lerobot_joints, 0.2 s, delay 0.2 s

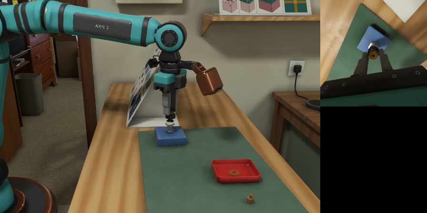R joints 0 12 85 0 82 27, 784 6 115, 0 0 -100, 45 89 0, 28. Base. Camera 901 -863 450, -16 92 -35, 99 17 0
{"j1.pos": -0.5, "j2.pos": 12.3, "j3.pos": 85.4, "j4.pos": -0.1, "j5.pos": 82.2, "j6.pos": 27.1, "grip.pos": 26, "forward.pos": 0.0, "left.pos": 0.0, "turn_left.pos": 0.0}

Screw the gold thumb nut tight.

{"j1.pos": -0.4, "j2.pos": 12.2, "j3.pos": 85.5, "j4.pos": 0.0, "j5.pos": 81.9, "j6.pos": -26.9, "grip.pos": 26, "forward.pos": 0.1, "left.pos": 0.0, "turn_left.pos": 0.0}
